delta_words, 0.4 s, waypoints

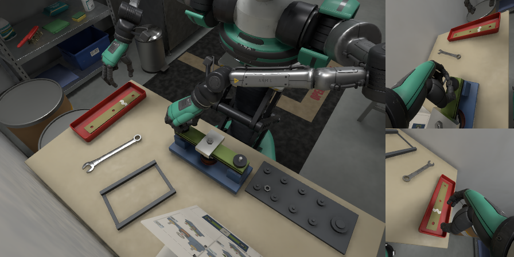R -273 589 669, 1 100 0, -75 1 -67, 54, tips 15 12 125, 24 81 125, 7 81 125, -10 40 66, -22 39 60. L -47 588 444, 2 100 0, 100 -2 7, 5, tips 17 -32 107, 18 -60 109, 7 -45 63, -10 -41 57, -22 -41 51. Base. Camera 1542, -2 80 60, 100 3 0

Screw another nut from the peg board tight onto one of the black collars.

R right 0 close 1t500501500i500500500m500500500r500500499l500500500 L left 2 away 2 cw 38 close 5t503487492i503514492m500500500r500499499l500500500 B500500500
